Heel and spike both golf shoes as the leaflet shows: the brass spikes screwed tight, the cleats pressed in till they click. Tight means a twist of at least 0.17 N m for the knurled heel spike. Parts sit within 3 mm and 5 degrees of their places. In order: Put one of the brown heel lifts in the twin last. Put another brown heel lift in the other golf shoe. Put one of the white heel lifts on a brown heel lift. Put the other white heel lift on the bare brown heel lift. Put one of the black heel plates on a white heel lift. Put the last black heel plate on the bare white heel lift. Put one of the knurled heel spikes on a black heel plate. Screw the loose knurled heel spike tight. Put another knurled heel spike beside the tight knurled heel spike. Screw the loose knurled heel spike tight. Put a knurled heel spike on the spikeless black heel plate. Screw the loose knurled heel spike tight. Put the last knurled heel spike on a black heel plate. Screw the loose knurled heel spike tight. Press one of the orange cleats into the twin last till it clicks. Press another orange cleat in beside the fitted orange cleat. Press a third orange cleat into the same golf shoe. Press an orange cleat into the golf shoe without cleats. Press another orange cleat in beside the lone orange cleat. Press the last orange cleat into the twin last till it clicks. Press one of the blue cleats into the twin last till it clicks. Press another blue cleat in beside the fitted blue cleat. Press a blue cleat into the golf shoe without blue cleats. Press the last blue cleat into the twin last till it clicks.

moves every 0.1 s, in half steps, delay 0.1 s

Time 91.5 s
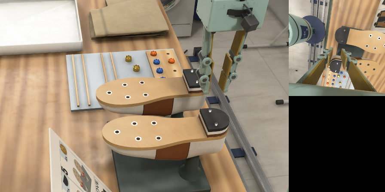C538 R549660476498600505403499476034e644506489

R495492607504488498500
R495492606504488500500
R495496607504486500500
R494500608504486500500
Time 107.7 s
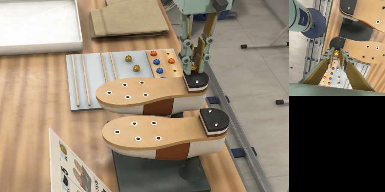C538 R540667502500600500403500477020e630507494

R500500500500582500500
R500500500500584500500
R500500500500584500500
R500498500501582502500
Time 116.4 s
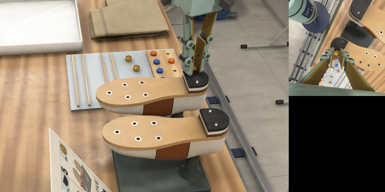C538 R540667501500600500410500456021e631507494

R501500502500584500500
R501500502500582500500
R501500502500582500500
R501500502500582500500
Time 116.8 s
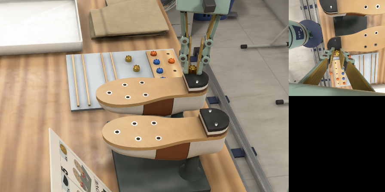C538 R540667501500600500401500515021e630507494

R501500502498584501500
R501500502498584501500
R501500502500582500500
R500500500501582497500
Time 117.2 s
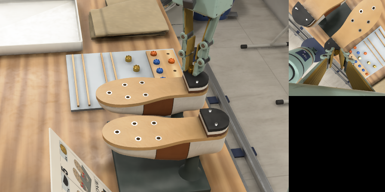C538 R540667502499600499427500568021e631507494

R500500500499582498500
R501500502500584500500
R501500502500584500500
R501500502500584500500
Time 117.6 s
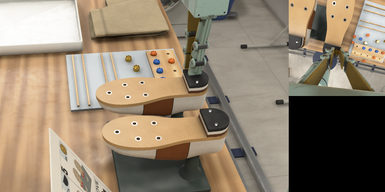C538 R539667502500600500478500598021e630507494

R502500499500582500500
R502500499500582500500
R502500499500584500500
R501500502500584500500
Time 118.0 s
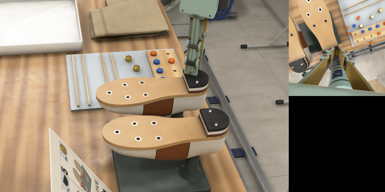C538 R539667502500600500537500593021e630507494

R500500500498582501500
R500500500498582501500
R502500499498584501500
R500500500500584500500
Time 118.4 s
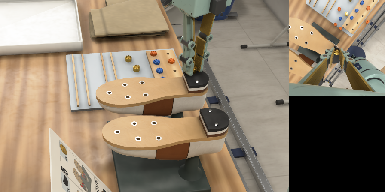C538 R540667502500600500584500555021e630507494

R500500500500582500500
R500500500498582501500
R500500500498582501500
R500500500500584500500
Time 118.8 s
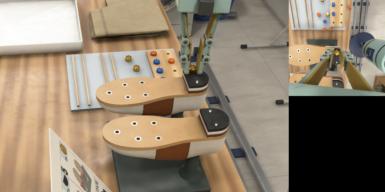C538 R540667502500600500600500498021e630507494

R500500500502584499500
R500500500500582500500
R500500500498582501500
R500500500498584501500
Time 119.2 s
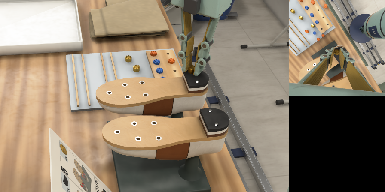C538 R540667502500600501581500441021e630507494

R500500500500584500500
R500500500500582500510
R500500500500562500508
R500500500500530500500
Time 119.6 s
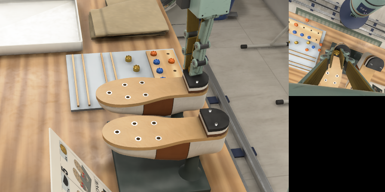C538 R540667502500600500533500406021e630507494

hold
hold
R500500500500478500500
R500500500500446500500
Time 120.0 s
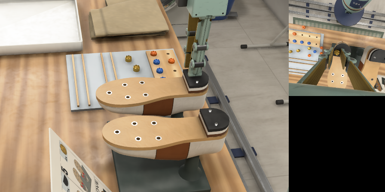C538 R540667502500600500520500402029e630507494

R500500500500422500500
R500500500500416500500
R500500500500416500500
R500500500500416500500
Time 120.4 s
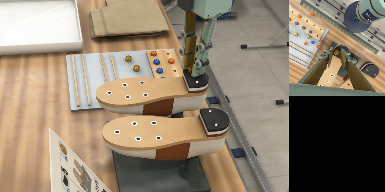C538 R540667502500600500563500422029e630507494

R500500500500416500500
R500500500500416500500
R500500500500416500500
R500500500500418500500
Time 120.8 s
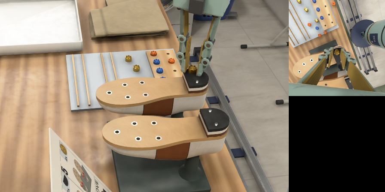C538 R540667502500600500596500473029e630507494

R500500500500418500500
R500500500500416500500
R500500500500416500500
R500500500500416500500
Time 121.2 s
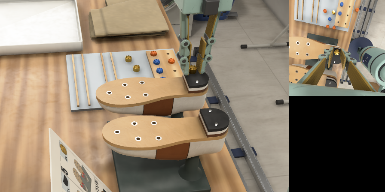C538 R540667502500600500595500532029e630507494

R500500500500418500500
R500500500500418500500
R500500500500416500500
R500500500503416501500
